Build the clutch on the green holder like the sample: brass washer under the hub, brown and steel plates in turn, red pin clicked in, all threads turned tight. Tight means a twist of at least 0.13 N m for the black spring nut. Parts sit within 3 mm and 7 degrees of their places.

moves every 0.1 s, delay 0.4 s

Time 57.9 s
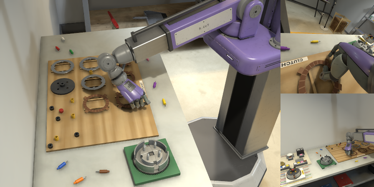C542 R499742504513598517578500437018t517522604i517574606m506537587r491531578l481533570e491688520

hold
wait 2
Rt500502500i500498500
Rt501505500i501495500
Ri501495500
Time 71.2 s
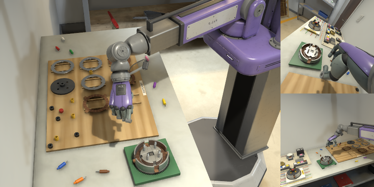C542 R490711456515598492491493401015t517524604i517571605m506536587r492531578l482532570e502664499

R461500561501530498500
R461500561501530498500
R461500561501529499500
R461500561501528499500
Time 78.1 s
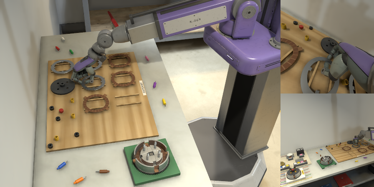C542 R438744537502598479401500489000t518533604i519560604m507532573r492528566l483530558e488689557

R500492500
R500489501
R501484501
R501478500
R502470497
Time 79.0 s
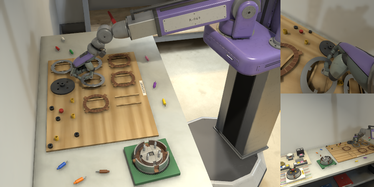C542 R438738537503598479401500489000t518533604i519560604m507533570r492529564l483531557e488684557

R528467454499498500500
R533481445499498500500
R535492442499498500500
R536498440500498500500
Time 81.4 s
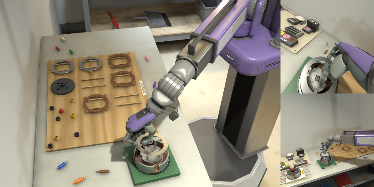C542 R500721430504598480402500479000t518533604i519560604m507533570r492529564l483531557e538669471

hold
R501499501
hold
hold
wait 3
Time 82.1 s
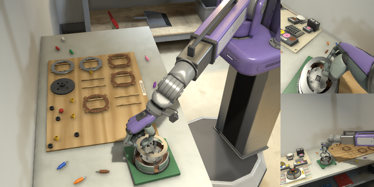C542 R500721429504598479402500479000t518533604i519560604m507533570r492529564l483531557e538671470

hold
R499498502
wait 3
R500501502502500498500
R500503502504499496500
R500504502506498494500
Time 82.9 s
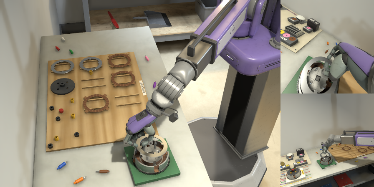C542 R499721430504598479402500479000t518533604i519560604m507533570r492529564l483531557e538671470

R500505502506498494500
R500510502
R500515502
R500518502
R500518502
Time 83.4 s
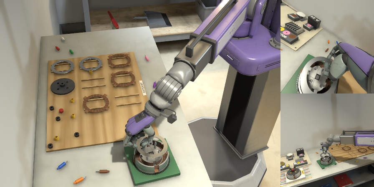C542 R500723430509598484403505478000t518533604i519560604m507533570r492529564l483531557e535670469

R500514501
R500509501
R500503501
R500500501
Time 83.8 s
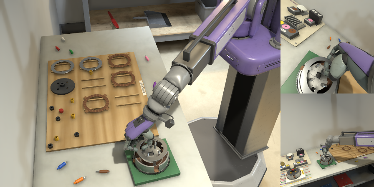C542 R500728430512598487403509477000t518533604i519560604m507533570r492529564l483531557e534674468

hold
hold
hold
hold
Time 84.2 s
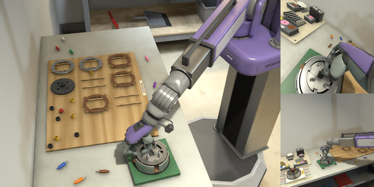C542 R500733430512598487403509477000t518533604i519560604m507533570r492529564l483531557e534678468

hold
Rt500501498i501497498m500500501r499500500l501500501
Rt499496499i500503500m500501507r500500504l501500505
Rt498491500i499511501m500502512r500501510l500500507
Rt499489501i498513502m500503513r500501508l500500508
Ri498510501
Rm499502506r500501503
Rm499501503r500501503l500501502
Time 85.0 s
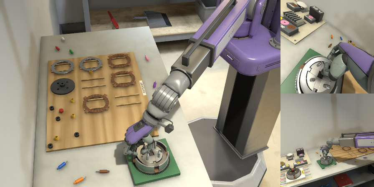C542 R500733430512598487403509477001t518531603i519561603m507533574r492529567l483531559e534678468

Rr500501503l500501502
Rr500501503l500501505
hold
hold
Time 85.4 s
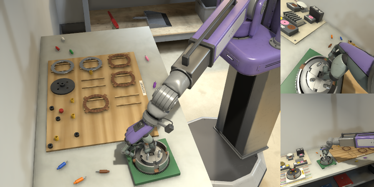C542 R500733430512598487403509477018t517522605i517573605m507536585r492530574l482531565e534678468

hold
R501495501
R501487501
R498476504
R494466508500499500500
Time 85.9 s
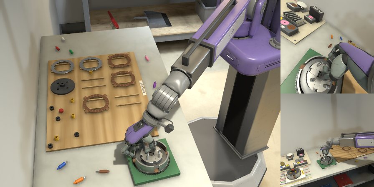C542 R500733430512598487403509477018t517522605i517574605m506536587r492531579l482532570e534678468

R486466519500497500500
R474472533499494501500
R464483545498491501500
R459491550498488501500
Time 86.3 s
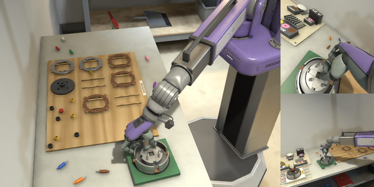C542 R499727431512598487403509477018t517522605i517574605m506536587r492531579l482532570e534674468

R458496551498486501500
R458498552498485502500
R458499552498484502500
R458499552498484501500
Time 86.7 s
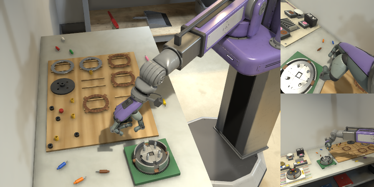C542 R489717444512598487405508468018t517522605i517574605m506536587r492531579l482532570e526666479

R458500551498484501500
R458501551497484501500
R460506550497484501500
R461515549498485501500
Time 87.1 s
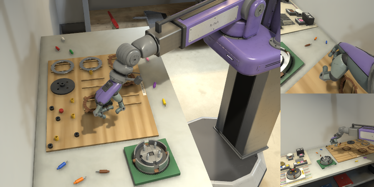C542 R472717464514598487414505449018t517522605i517574605m506536587r492531579l482532570e510666500

R467527541498487501500
R476537530499490501500
R486539518499493500500
R494533509500496500500
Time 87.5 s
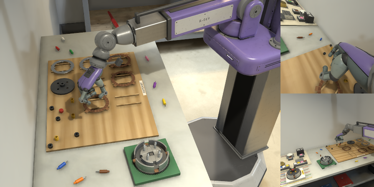C542 R456719483516598486427502432018t517522605i517574605m506536587r492531579l482532570e492667519

R498523504500498500500
R501511501
R501503500
hold
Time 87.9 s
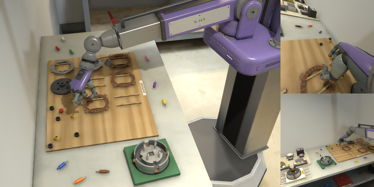C542 R447733494517598486436500423018t517522605i517574605m506536587r492531579l482532570e478679531

hold
hold
hold
hold
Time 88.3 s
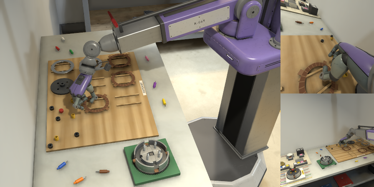C542 R447737494517598486437500422018t517522605i517574605m506536587r492531579l482532570e477684532

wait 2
R500501501
R500503501
R500505501
R501505501
R501505501
R500505501500499501500
R500505501
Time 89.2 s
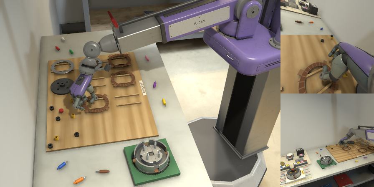C542 R447738494517598486437500422018t517522605i517574605m506536587r492531579l482532570e477685532

R500505501
R501505501
R501506500
R501506500
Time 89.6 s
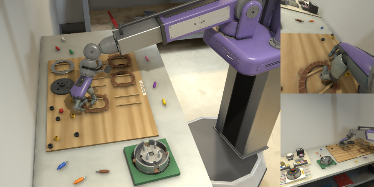C542 R447740494517598486437500422018t517522605i517574605m506536587r492531579l482532570e477687532

R500504500
R501499501
Rt499500500
hold
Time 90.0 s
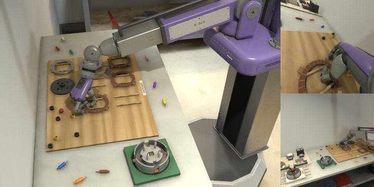C542 R447743494517598487438500422018t517522605i517574605m506536587r492531579l482532570e477689532

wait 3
R500499501
Rt501504499i501496500
Rt501505499i501495500
hold
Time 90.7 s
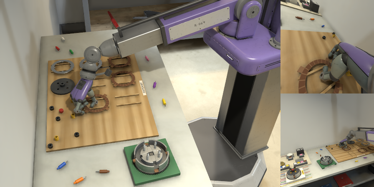C542 R447743494517598487438500422018t517522604i517574605m506536587r492531579l482532570e477690532

Rt500503500i500495500
Ri500495500
Rt500502501i500495500
Rt500502500i500495499
Rt500503500i501495499
Rt500503500i501495499
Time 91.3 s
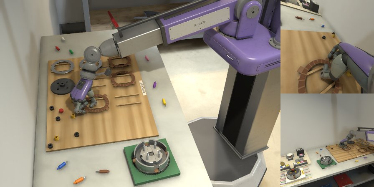C542 R447743494517598487438500422011t517527604i518569605m506536587r492531579l482532570e477690532

Ri501495499
Rt500500499i500499499
Rt500503498i500496498m501499497r500499497l500500498
Rt501504498i501495497m501498496r500499496l501499496
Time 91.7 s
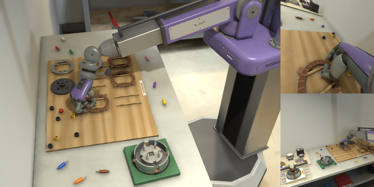C542 R447743494517598487438500422006t517529604i518563605m506536587r492531579l482532570e477690532

R500500500m500498496r500499496
Rt500503498m500498496r500499496l502499496
Rm500498496r500499496l501500496
Rm500499496r500499496l501499496
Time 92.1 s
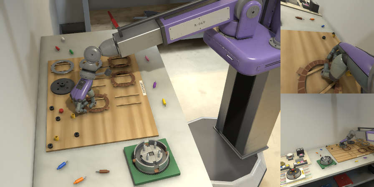C542 R447743494517598487438500422004t517530604i518562605m506536586r492531578l482532570e477690532

Rm500499496r500499496l501499496
Rm500499496r500499496l501500496
Rm500499496r500499496
Rm500499496r500499496l500500498
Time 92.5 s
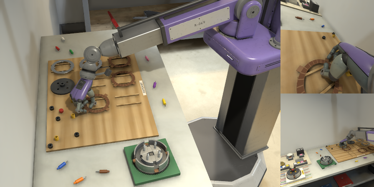C542 R447743494517598487438500422003t519531604i519563605m506534581r492530574l483531565e477690532

Rm500499496r500499496l500500498
hold
Rm500500497r500500497l500501499
hold
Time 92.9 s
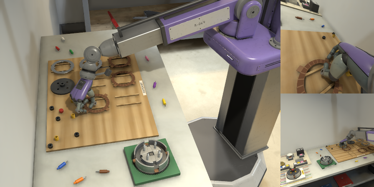C542 R447743494517598487438500422002t519531604i519563605m507532576r492529569l484531559e477690532

hold
R501498501m500501499r500501498
R501495501
R501492500
R500489500
R501484500500501500500
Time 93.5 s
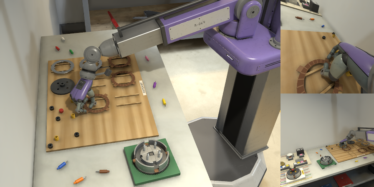C542 R447743494517598487438500422001t519531604i519563605m507532571r492528565l483531556e477690532

R501478500500502500500
R503470498500504500500
R505464495500505500500
R511456488500508500500
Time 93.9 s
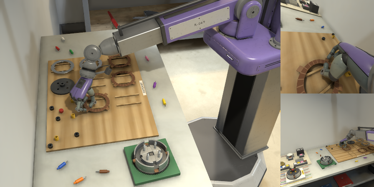C542 R447742494517598487438500422002t519531604i519563605m507532570r492529564l483531556e477688532

R517453481500510500500
R527459468500513500500
R534470458500514500500
R541483450499516499500
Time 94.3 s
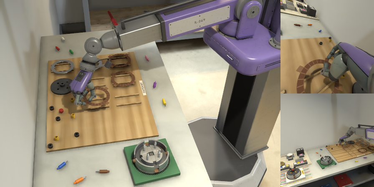C542 R448731493516598486434500425002t519531604i519563605m507532570r492529564l483531556e479679531

R542492448499516500500t498502498r499500498
R543498447499517500500
R543499446499517500500
R544499447499516499500
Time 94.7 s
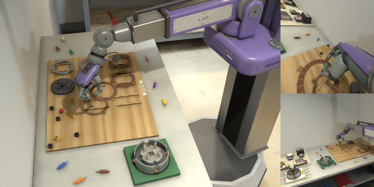C542 R457715481513598484423500436002t519531604i519563605m507532570r492529564l483531556e492666520

R543500447499515499500
R542501449500514500500
R539503451500512500500
R534507458499510500500
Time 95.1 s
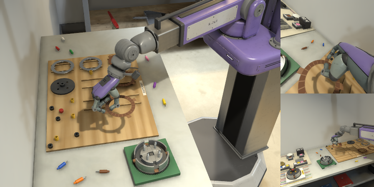C542 R473713460509598481410500455002t517531604i519563605m507532570r492529564l483531556e512664501

R527511466499507499500
R517516480499504499500
R508517491
R503513498500501500500
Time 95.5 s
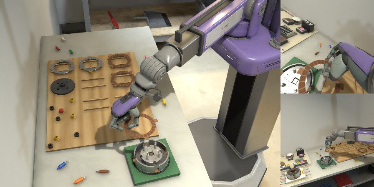C542 R489714440506598480404500473002t517531604i519563605m507532570r492529564l483531556e529665480

R501505500
R501501501
hold
hold
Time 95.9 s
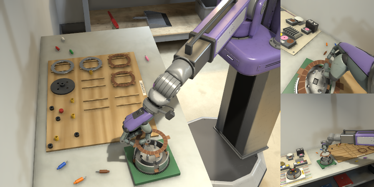C542 R497720429505598478402500480002t517531604i519563605m507532570r492529564l483531556e535670470

R500499501
hold
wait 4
R499501502498501500500
R499504503496502500500
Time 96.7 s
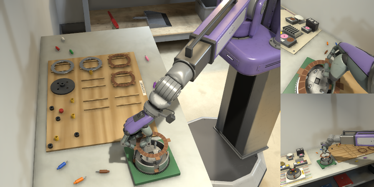C542 R497722429504598479402500480002t517531604i519563605m507532570r492529564l483531556e536671470

R499509503496502500500
R500512502
R500514501
R500515501
R500516501
R500515501
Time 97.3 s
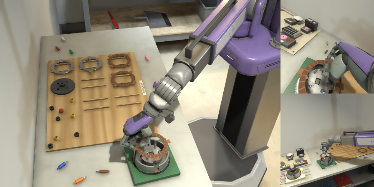C542 R497724429504597475402499482002t517531604i519563605m507532570r492529564l483531556e536673471

R500512501
R500508502
hold
hold
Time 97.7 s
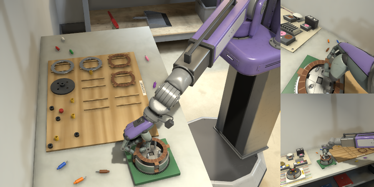C542 R497730429504597475402499482002t517531604i519563605m507532570r492529564l483531556e536679471

R500499501
hold
hold
hold
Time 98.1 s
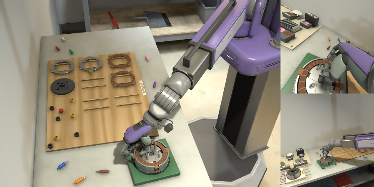C542 R497734430504597475402499482002t517531604i519563605m507532570r492529564l483531556e536682471

hold
Rt500501499i500497498r500500499
Rt501500500i500501500r500500501l501500500
Rt500499500r499500500l499500500
Rr500500499l499500500
Rt499496500i499504501m500501507r500500503l499501504
Rt500493501i499507500m500501511l500500506
Rt500494500i499507500m500502511r500502509l500500510
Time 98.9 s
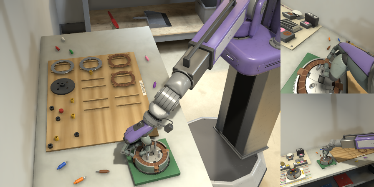C542 R497734430504597475402499482002t518531605i519563605m507532570r492529565l483531556e536682471

Rt500497499m500503509l500500506
Rm500503506r500501504l501500506
Rm500502504r499501503l501500504
Rr499501503l500501504
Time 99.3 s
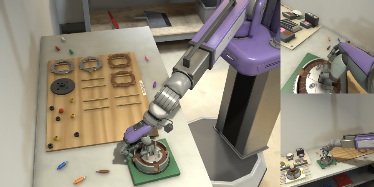C542 R497734430504597475402499482011t517525605i518568605m507533578r492529568l482531560e536682471

Rm500500502r500501503
Rl500501502
Rr500500501l500501502
R501494501
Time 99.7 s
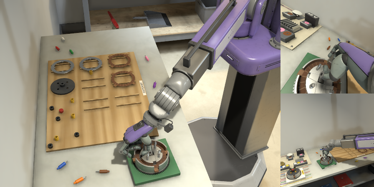C542 R497734430504597475402499482015t517524604i518571605m507536585r492530574l482531567e536682471

R501484501
R499470503
R497457506
R492454519
R484458537
R476471553500501500500
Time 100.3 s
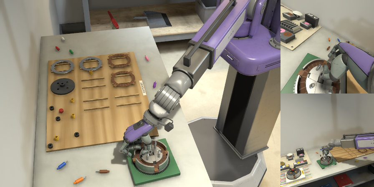C542 R497732430504597475402499482015t517524604i518571605m507536587r491531578l481533570e536680471

R471483561
R470493565
R470498566501501500500
R470499566
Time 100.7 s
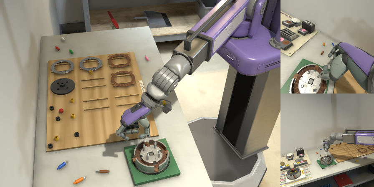C542 R494716436504597475402499482015t517524604i518571605m507536587r491531578l481533570e534667478

R469500566
R469500566501501501500
R469500566501502501500
R470499565
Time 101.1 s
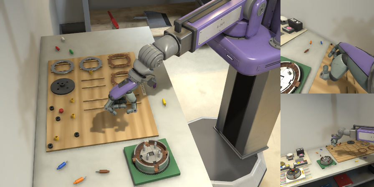C542 R483711461504597475401500483015t517524604i518571605m507536587r491531578l481533570e526663499

R470499566501501500500
R470499565502501500500
R470499566
R470499565501502500500
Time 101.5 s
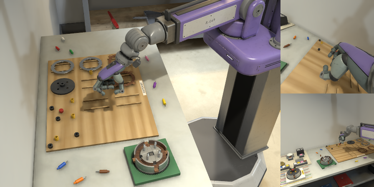C542 R471712486503597475401499485015t517524604i518571605m507536587r491531578l481533570e518663519

R470500565501502500500
R470500565
R470500565
R470500565501501500500
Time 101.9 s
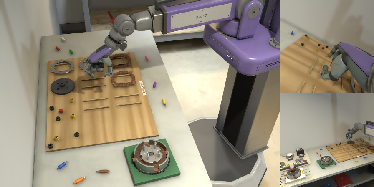C542 R459711512503597476401500486015t517524604i518571605m507536587r491531578l481533570e508663539

R469501565
R471509562501502500500
R473523558
R479537547501501501500
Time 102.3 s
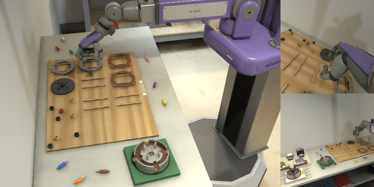C542 R447712537503597477401500487015t517524604i518571605m507536587r491531578l481533570e498663559

R486548532
R493549518
R497540507501501500500
R499526503
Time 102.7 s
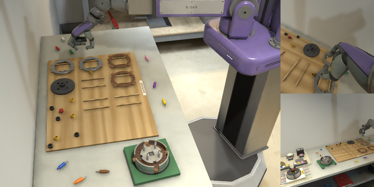C542 R437714559503597477401500489015t517524604i518571605m507536587r491531578l481533570e486666578

R501513500
R501504500
hold
hold
